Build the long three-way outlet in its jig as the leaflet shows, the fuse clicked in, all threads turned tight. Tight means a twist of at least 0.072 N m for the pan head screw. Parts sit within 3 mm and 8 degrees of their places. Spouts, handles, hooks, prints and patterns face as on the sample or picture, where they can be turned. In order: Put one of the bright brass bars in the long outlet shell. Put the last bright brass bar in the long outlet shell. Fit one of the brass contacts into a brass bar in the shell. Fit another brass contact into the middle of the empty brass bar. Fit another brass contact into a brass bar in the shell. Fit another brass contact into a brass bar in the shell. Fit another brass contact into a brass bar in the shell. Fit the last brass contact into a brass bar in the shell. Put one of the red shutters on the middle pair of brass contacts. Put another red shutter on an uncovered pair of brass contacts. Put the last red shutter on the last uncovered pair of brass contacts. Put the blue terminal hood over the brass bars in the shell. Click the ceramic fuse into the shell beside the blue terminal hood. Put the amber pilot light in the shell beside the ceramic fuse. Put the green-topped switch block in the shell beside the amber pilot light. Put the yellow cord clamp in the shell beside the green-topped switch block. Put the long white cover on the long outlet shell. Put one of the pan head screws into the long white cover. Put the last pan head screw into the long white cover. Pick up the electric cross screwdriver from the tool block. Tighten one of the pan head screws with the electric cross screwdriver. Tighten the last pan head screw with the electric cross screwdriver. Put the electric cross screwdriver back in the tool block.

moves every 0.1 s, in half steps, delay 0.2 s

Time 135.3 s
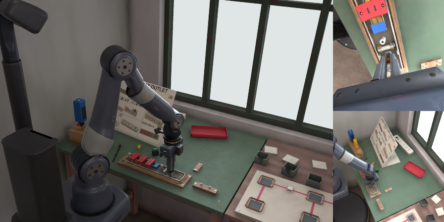C527 R512714533500600500549501587011e466590504

hold
hold
R500502500502500501510
R500502500502500501506
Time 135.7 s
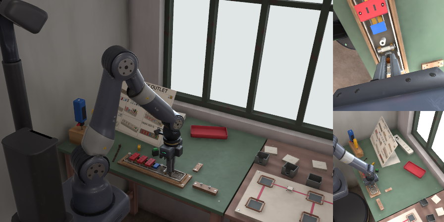C527 R512715533500600500549501587011e466590505

R501500498
hold
hold
R500498500
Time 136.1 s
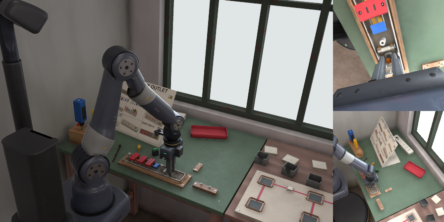C527 R512715532499600500549500587017e467590505

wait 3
R500488500
R500476500500502500500
R497464505500504500500
R493458514500508500528
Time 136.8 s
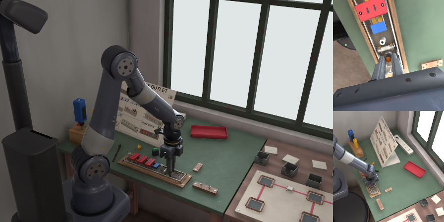C527 R512713533499600500549500587017e466590504

R481462541500518500500
R470474572500532500500
R461488592500544500500
R457500601500552500500
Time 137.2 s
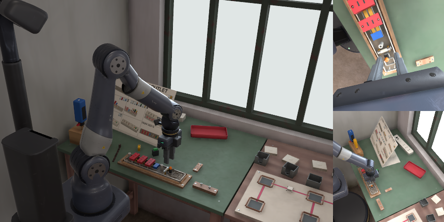C527 R509705539500600500558500582034e460588502

R456508606500554500500
R458514602502550501500
R465520583502538501500
R475522558502524501500
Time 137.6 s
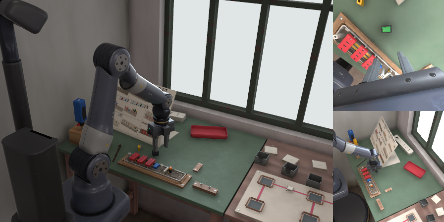C527 R501705558500600499581500559045e459589511

R486518531502512501500
R495514511502506501500
hold
R501502498
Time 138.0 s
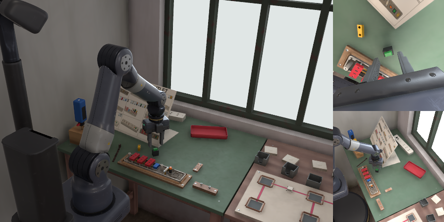C527 R495710572500600500591500540045e460593520

hold
hold
R498510499
R498520499500502500492
R500526500
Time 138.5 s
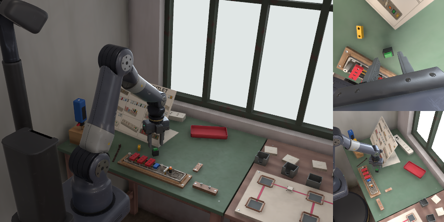C527 R495711572499600500592500540045e461593520

R501528498
R499526497
R498520499
R500514500
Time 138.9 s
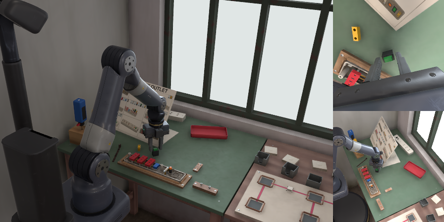C527 R495717572499600500592501539037e463595523

R501508498
hold
hold
R500498500500500500485
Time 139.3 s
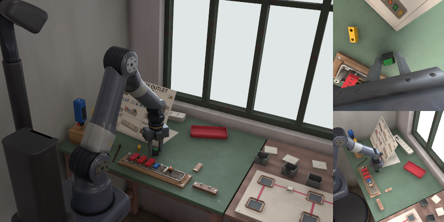C527 R495720572499600500592501539037e464596525

hold
hold
hold
hold
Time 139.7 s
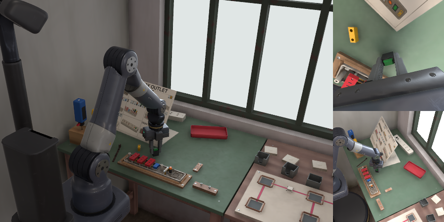C527 R495720572499600500592501539027e464596525

hold
R499490497
R502480494500498500500
R509466480500492500500
R519456462500484500500
R534450433500472500500
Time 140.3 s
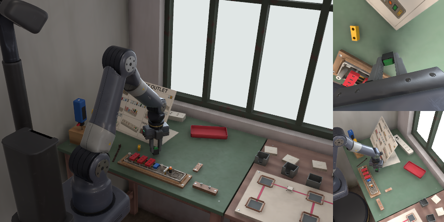C527 R495718572499600500592501540027e464595524

R545452410500462500500
R549458398500456500500
R551466394498452499500
R554480394498454499500
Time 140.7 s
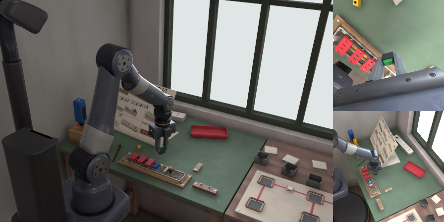C527 R503706556499600501580500560027e461590512

R552496400498458499500
R539516422498468499500
R524534451498478499500
R512536476498488499500
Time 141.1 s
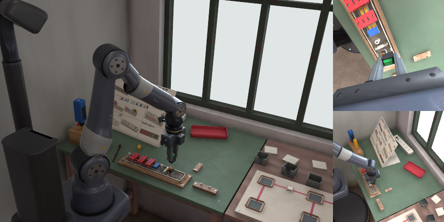C527 R514703534499600501556500583027e460588501

R504526491500494500500
R501512498500496500500
hold
hold
